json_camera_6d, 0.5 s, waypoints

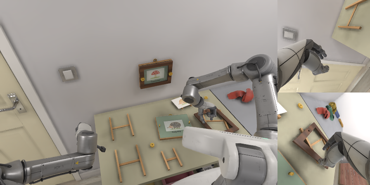R 405 160 1074, 20 91 37, 93 -30 24, 22, tips 14 24 134, 16 78 136, 7 47 80, -11 44 71. L -300 236 933, -54 56 63, 0 75 -66, 34, tips 14 -26 134, 25 -75 135, 7 -76 135, -11 -43 71. Base. Camera 898, -4 -76 -65
{"right": {"position": [0.405, 0.160, 1.074], "rotation": [-0.325, -0.299, 0.897, 0.925, -0.297, 0.236], "gripper": 0.022, "thumb": [0.014, 0.024, 0.134], "index": [0.016, 0.078, 0.136], "middle": [0.007, 0.047, 0.080], "ring": [-0.011, 0.044, 0.071]}, "left": {"position": [-0.300, 0.236, 0.933], "rotation": [0.844, 0.355, 0.403, 0.003, 0.747, -0.665], "gripper": 0.034, "thumb": [0.014, -0.026, 0.134], "index": [0.025, -0.075, 0.135], "middle": [0.007, -0.076, 0.135], "ring": [-0.011, -0.043, 0.071]}, "base": [0.000, 0.000, 0.000]}

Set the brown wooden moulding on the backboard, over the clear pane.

{"right": {"position": [0.407, 0.192, 1.101], "rotation": [-0.325, -0.299, 0.897, 0.925, -0.297, 0.237], "gripper": 0.022, "thumb": [0.014, 0.023, 0.134], "index": [0.016, 0.078, 0.135], "middle": [0.007, 0.047, 0.080], "ring": [-0.011, 0.044, 0.072]}, "left": {"position": [-0.300, 0.236, 0.933], "rotation": [0.844, 0.354, 0.403, 0.003, 0.747, -0.665], "gripper": 0.034, "thumb": [0.014, -0.026, 0.134], "index": [0.025, -0.075, 0.135], "middle": [0.007, -0.075, 0.135], "ring": [-0.011, -0.043, 0.072]}, "base": [0.000, 0.000, 0.000]}
